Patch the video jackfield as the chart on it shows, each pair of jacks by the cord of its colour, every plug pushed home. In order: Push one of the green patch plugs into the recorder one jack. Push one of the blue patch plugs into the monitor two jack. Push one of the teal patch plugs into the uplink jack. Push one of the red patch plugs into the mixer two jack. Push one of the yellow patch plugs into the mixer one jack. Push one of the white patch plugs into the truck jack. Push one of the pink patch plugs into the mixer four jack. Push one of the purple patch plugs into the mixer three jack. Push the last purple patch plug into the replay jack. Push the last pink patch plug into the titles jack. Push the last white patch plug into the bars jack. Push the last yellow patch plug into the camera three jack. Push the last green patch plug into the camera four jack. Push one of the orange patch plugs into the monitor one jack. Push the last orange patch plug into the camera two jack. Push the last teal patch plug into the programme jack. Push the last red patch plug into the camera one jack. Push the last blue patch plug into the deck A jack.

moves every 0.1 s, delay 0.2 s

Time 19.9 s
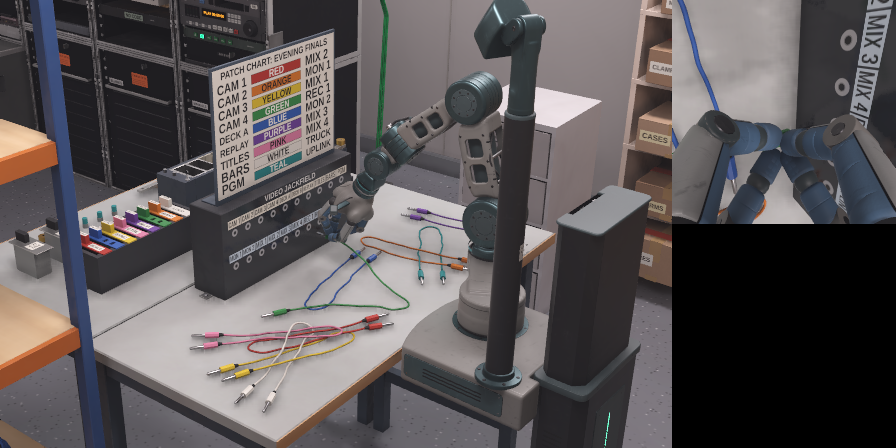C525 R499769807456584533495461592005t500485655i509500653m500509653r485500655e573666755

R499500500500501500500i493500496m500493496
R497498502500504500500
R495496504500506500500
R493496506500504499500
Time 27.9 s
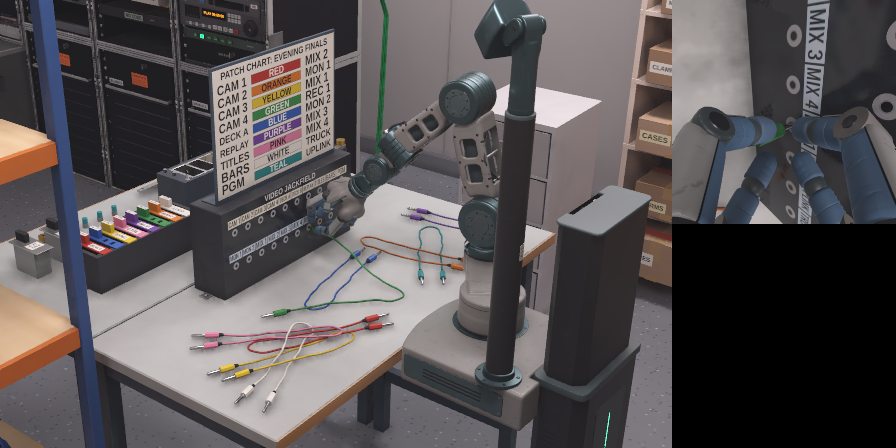C525 R492767813445572543503451587026t500477658i522500658m500523658r477500657e568667757

R500504500
hold
hold
R500500500t500506500i495500500m500494500r505500500
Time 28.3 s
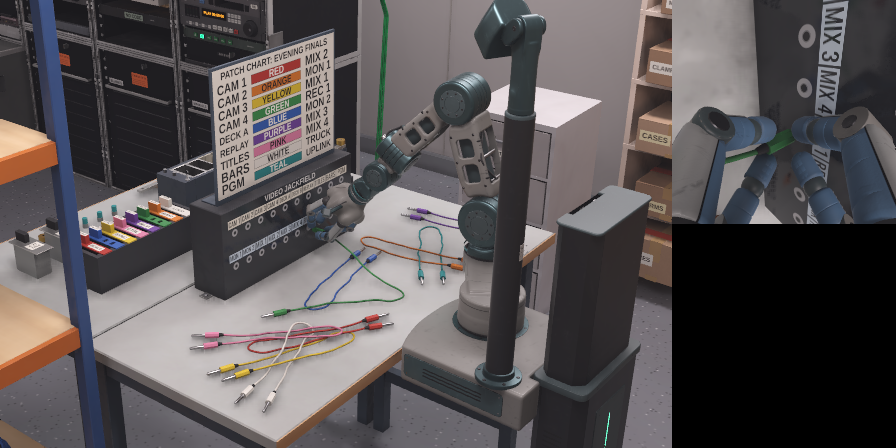C525 R492769813445572543503451587026t500477658i522500658m500523658r477500657e567668758

hold
Rt500501500i495500500r505500500
Rt500505497i494500497m500494497r506500497
Rt500513493i483500491m500484491r519500490
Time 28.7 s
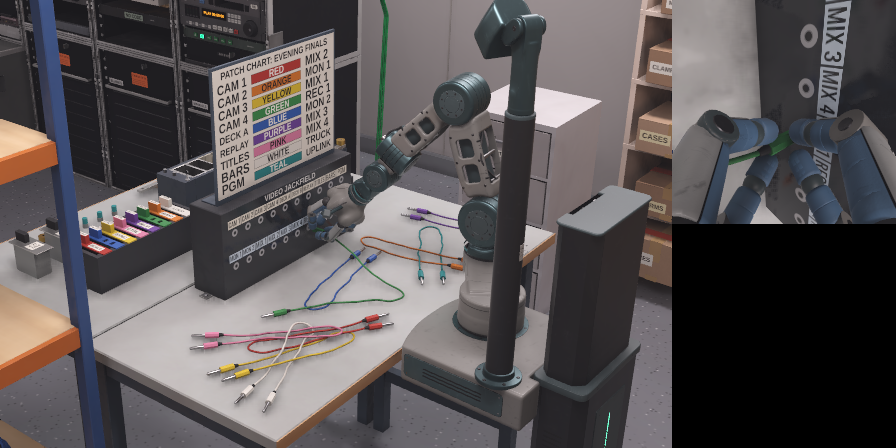C525 R492769813445572543503451587019t500479659i518500658m500517658r479500658e567668758

Rt500521489i475500484m500475484r528500483
Rt500516492i483500490m500483490r522500487
Ri486500491m500486491r523500487
Rt500515492m500486491r524500486
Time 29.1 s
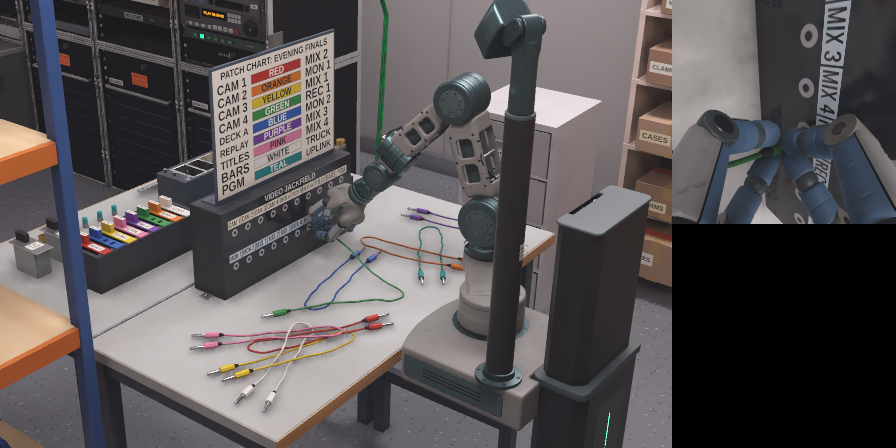C525 R492769813446572543503451587008t500482657i509500653m500509653r481500657e567668758

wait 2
Rt500517491i484500490m500484490r525500485
Rt500519490i481500487m500481487r528500482
Rt500521488i479500484m500478484r531500479
Rt500522487i477500483m500477483r533500478
hold
R498499502i478500484
R496499503
R494498505
R493498506
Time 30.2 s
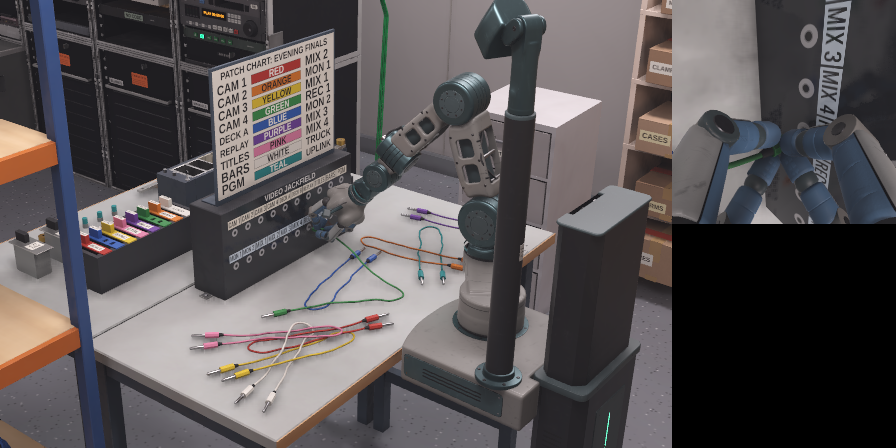C525 R492769813446573542503451587007t500483656i509500653m500509653r482500657e566668758

R493498506
R491497507
R490497508e497504504
R488497510e497504505
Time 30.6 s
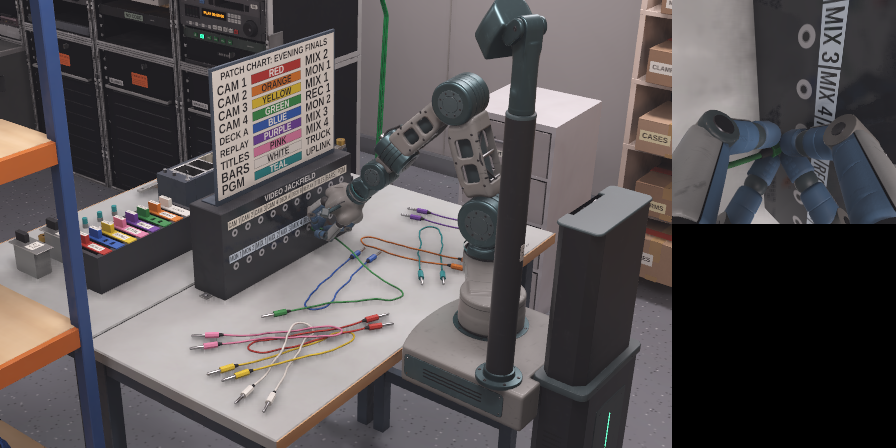C525 R491769814446573542503452588007t500483656i509500653m500509653r481500657e565668759

R488497510
R487497511
R488497511
R489497509
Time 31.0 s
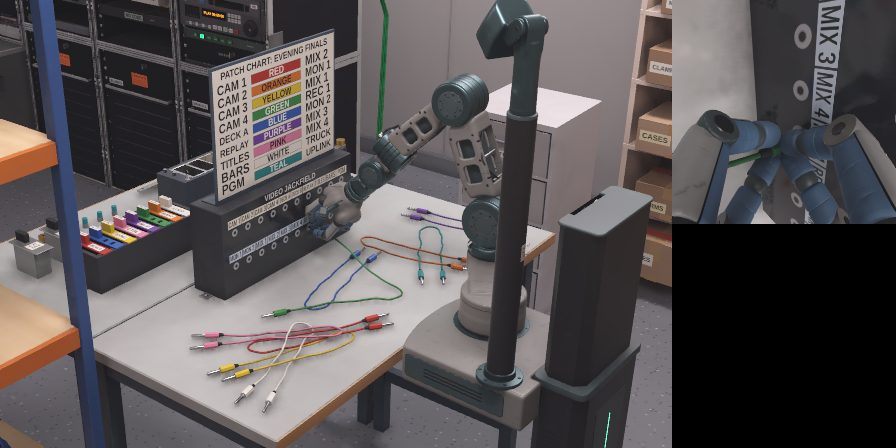C525 R489769815447573542503452588007t500483656i509500653m500509653r481500657e565669760

R488497510
R486497511
R499501501500500500500
R499501501
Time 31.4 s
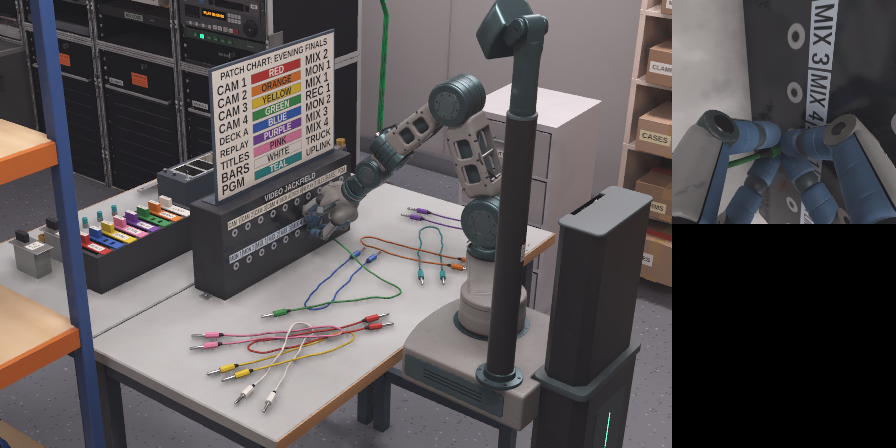C525 R489769816447574541502452588007t500483656i509500653m500509653r482500657e564669761

hold
hold
hold
hold
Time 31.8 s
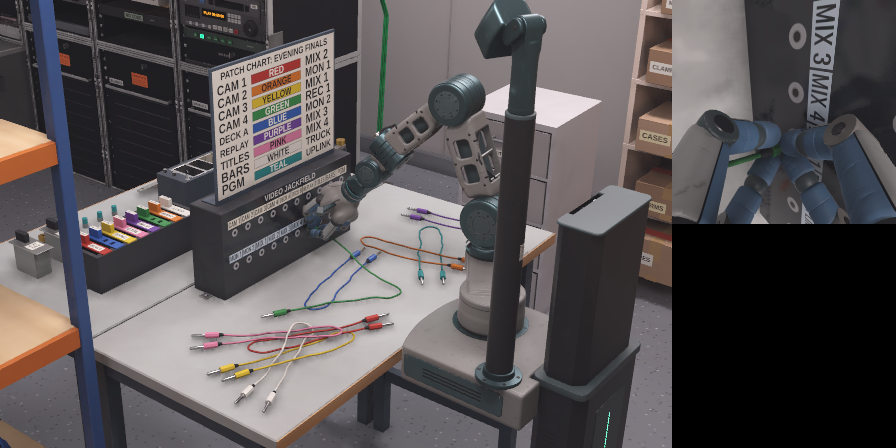C525 R489769815447574541502453588007t500483656i509500653m500509653r482500657e564669760

R500500500500500500500
hold
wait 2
R499501501t500518491i482500488m500482488r527500484
Rt500507497i493500496m500493496r511500495
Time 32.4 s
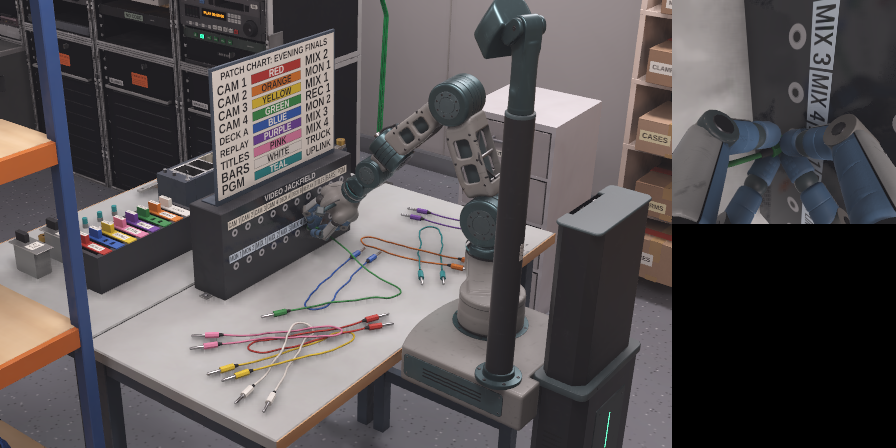C525 R489769815447574541502452588007t500483656i509500653m500509653r481500657e564669760

R498501502t500499500i501500500m500501500r499500500
Rt500497500i504500500m500504500r497500500
hold
hold
R500500500
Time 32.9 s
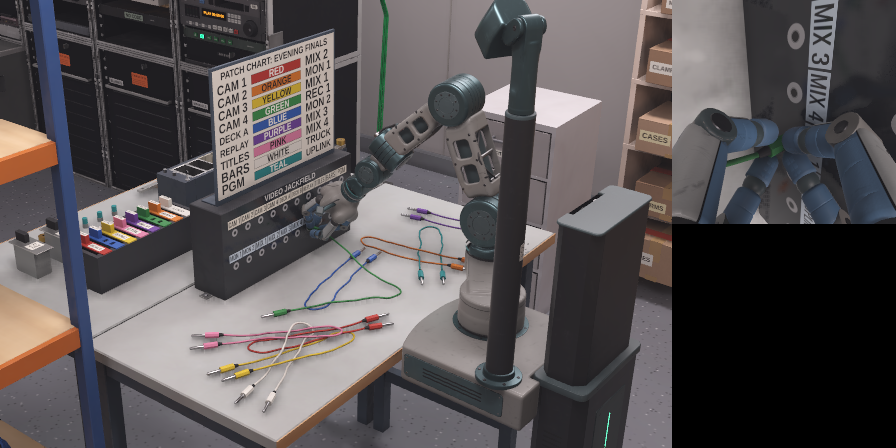C525 R488769816447574541502453588015t500479657i513500653m500513653r478500657e564669760

R501495500
R501488499t500501499
R506482495i499500500m500499500
R513479490t500499500i509500504m500509504
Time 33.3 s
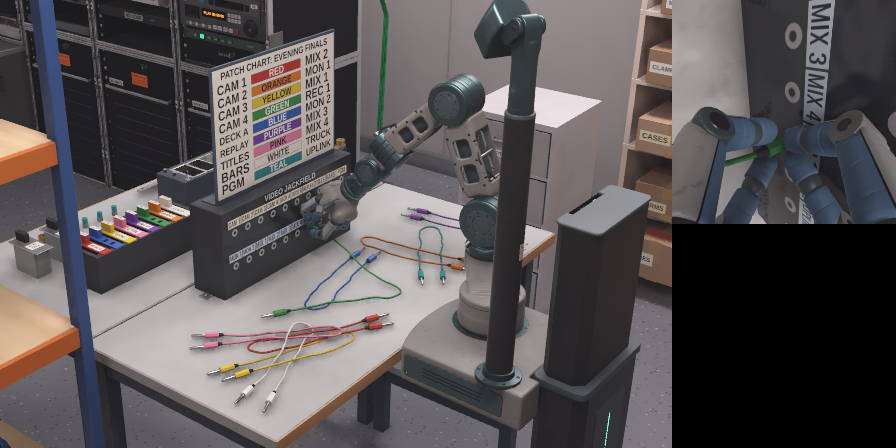C525 R489766816447574541502452588015t500479656i513500653m500513653r478500657e565668759

R522480484499504499500t500502500i503500502m500503502r506500498
R527483479498509498500t500500501i507500504m500507504r502500500
R524489482496517496500t500502499i498500500m500498500r505500498
R519494488494524495500t500499501i503500502m500503502r499500501
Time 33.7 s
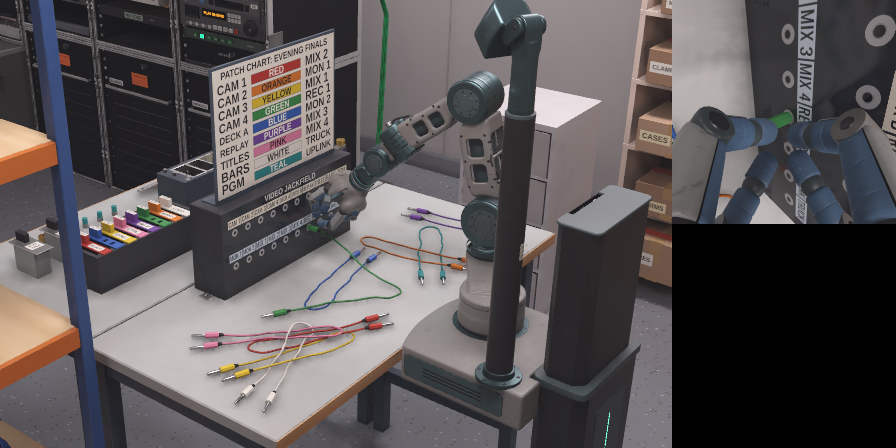C525 R497759810450575543507454588019t500480656i518500656m500518656r481500656e577665751

R514497493493529494500t500502499i496500498m500496498r504500498
R513498494492530494500t500506498i492500496m500492496r508500496
R512499494491531495500t500500501i502500501m500502501r498500501
R512500495491531496500
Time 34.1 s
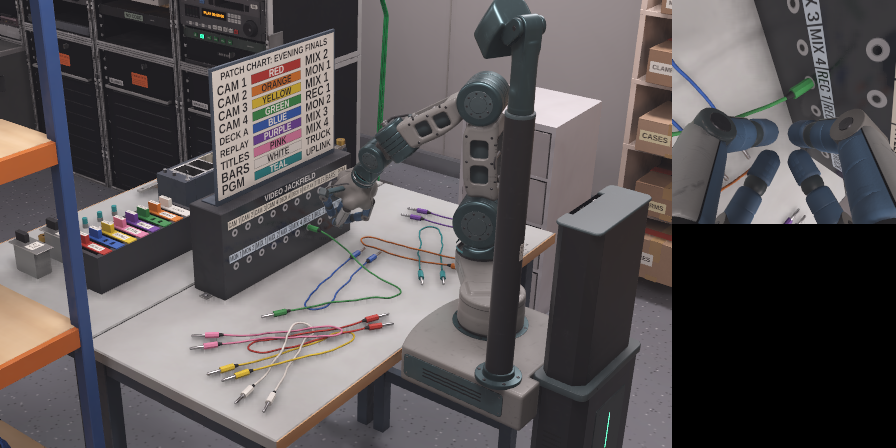C525 R505757806477584550541462583012t500483655i514500654m500514654r485500654e575664747

R512500496491530498500t500496502
R513499496491530499500r497500502
R514500496490530499500
R513500496490530500500
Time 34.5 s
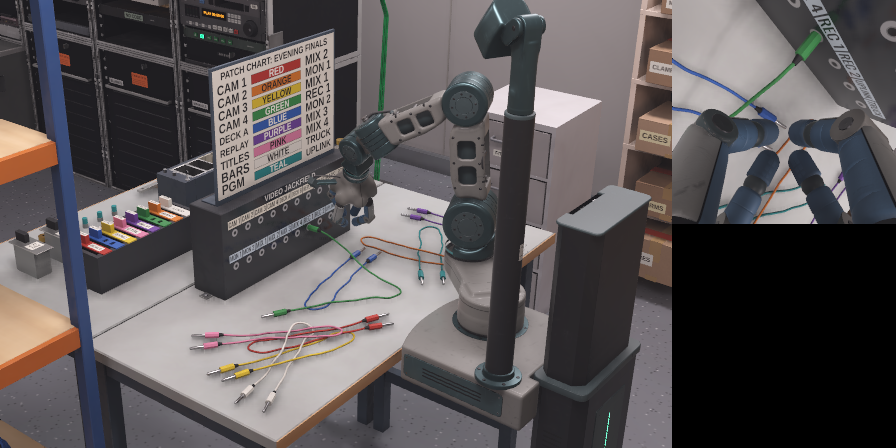C525 R511757804498590544569470565020t500480657i520500657m500520657r480500657e567664748

R512500497491528501500
R511500497493525502500
R510500497494521502500e500501507
R508500498495516502500
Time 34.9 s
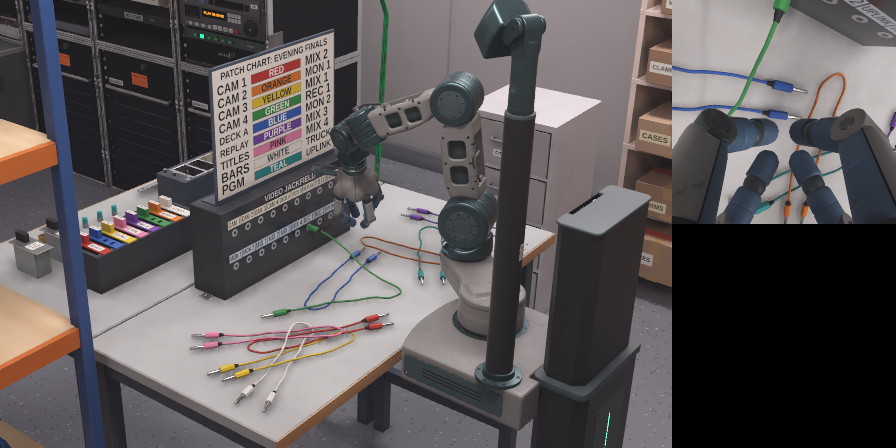C525 R517757802512595529592478532021t500480657i520500657m500520657r480500658e563665749

R506500499496512502500
R503500499498508501500
R502500499499504501500
hold
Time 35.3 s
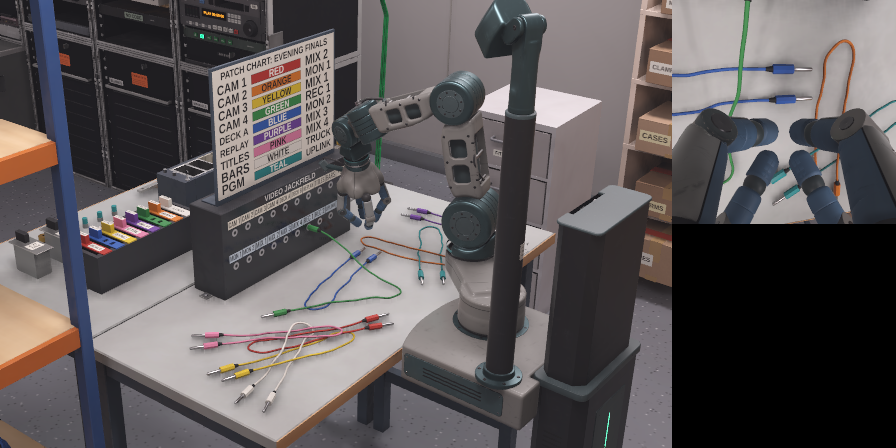C525 R519757801514596522596481519021t500480657i520500657m500520657r480500658e563665751

hold
hold
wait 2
R500504502502500498500
R501510504505500496500
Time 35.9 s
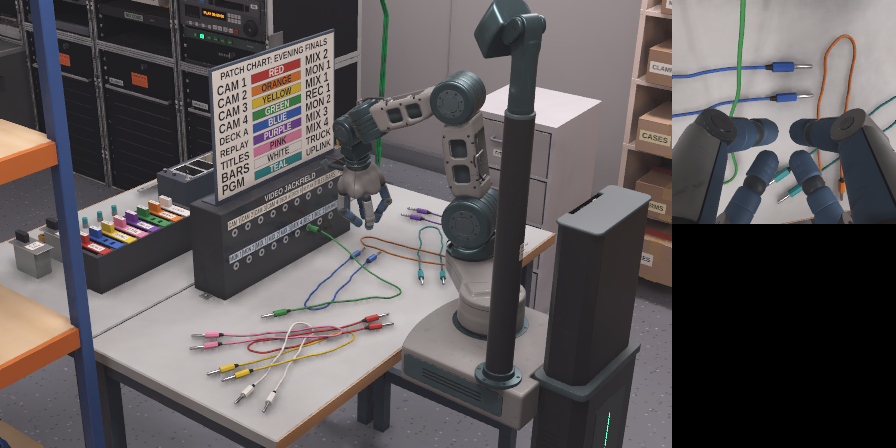C525 R519757801514597522597482518021t500480657i520500657m500520657r480500658e564665751

R502516506508500495500
R503520507510501493500
R504527509513501491500
R504532511515501490500
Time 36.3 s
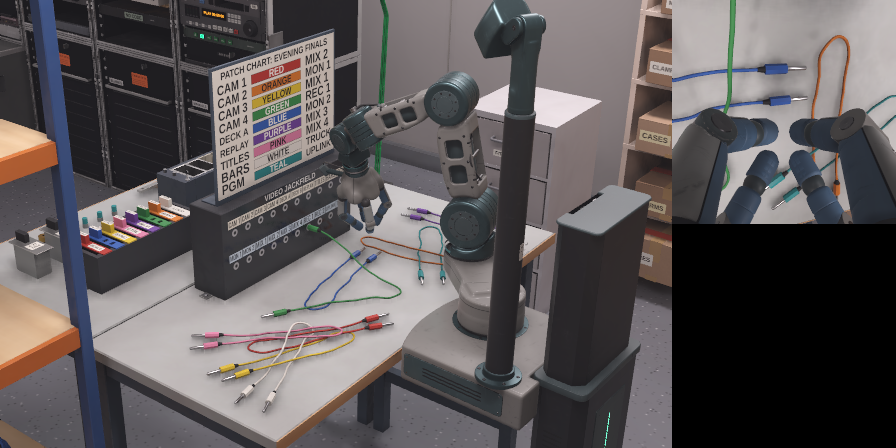C525 R521763803521593531595473515021t500480657i520500657m500520657r480500658e557666752

R503532510514500491500
R503529507510500493500
R502525504506500496500
R501520501
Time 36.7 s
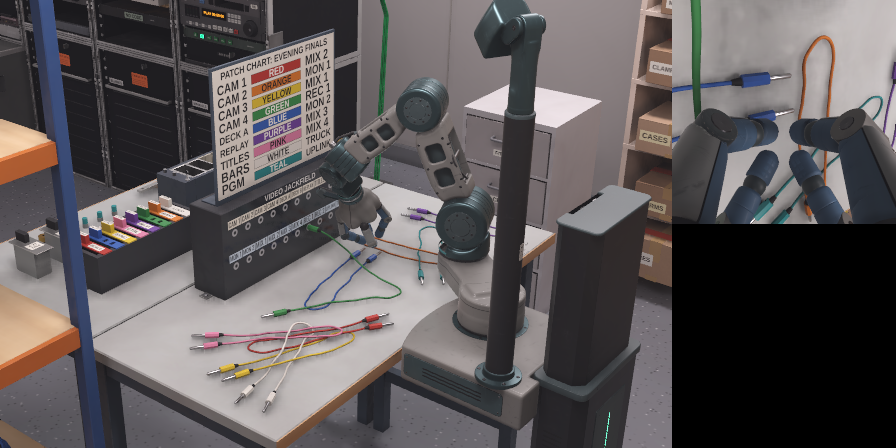C525 R522775808532583546591460508021t500480657i520500657m500520657r480500658e540672753

R500515500
R500511500
R500507500
R500505500
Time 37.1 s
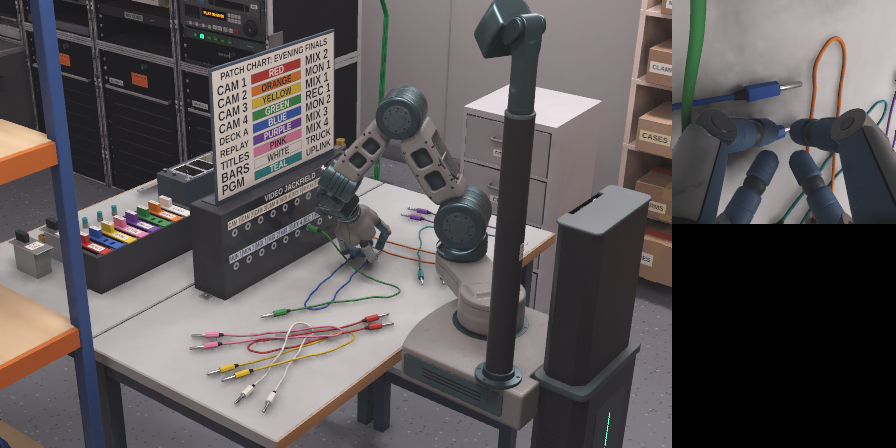C525 R523783808534581548590458507021t500480657i520500657m500520657r480500658e534675755

hold
hold
R500501500i495500500m500495500
hold
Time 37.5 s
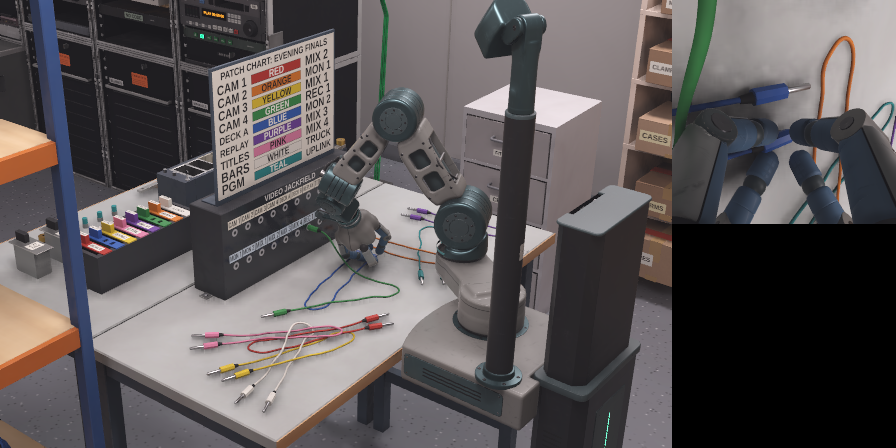C525 R523784808534581548591458507021t500480657i520500657m500520657r480500658e533675755

hold
Rt500509496i489500494m500489494r514500494
Rt500517492i478500486m500478486r526500486
Rt500522488i472500480m500472480r533500479
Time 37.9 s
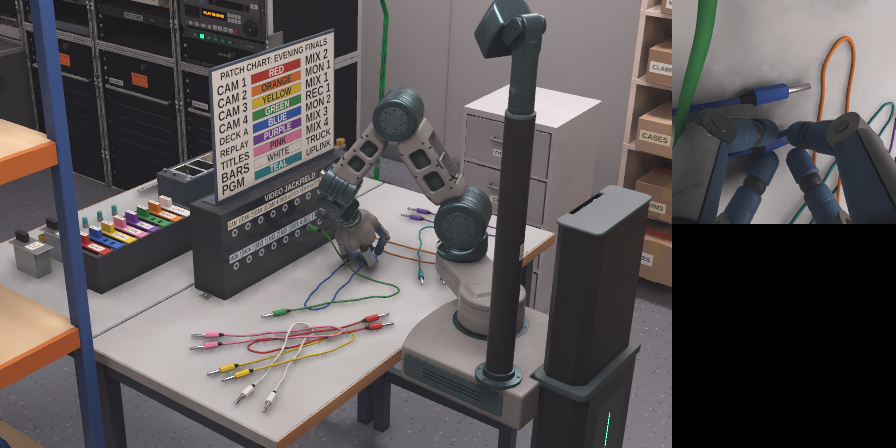C525 R523784808534581548591458507016t500480657i515500657m500516657r480500657e533675755

Rt500521488
Rt500521488i477500483m500476483r532500479
Ri477500483
Rr531500478
